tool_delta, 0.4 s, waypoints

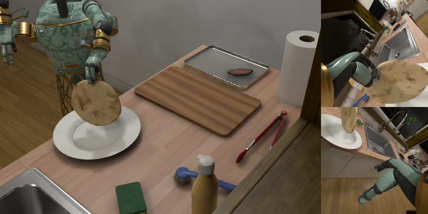R -584 646 1222, 0 100 0, 12 0 -99, 81, tips 13 -10 103, 18 89 104, 3 90 105. L -246 640 997, -6 91 -40, 13 41 90, 0, tips 15 -37 89, 15 -49 92, 5 -38 52. Camera 855, -2 60 80, 100 4 0

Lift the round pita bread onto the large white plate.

R500500500500500500500 L509497528499500500501t500495498i501506497m500500500
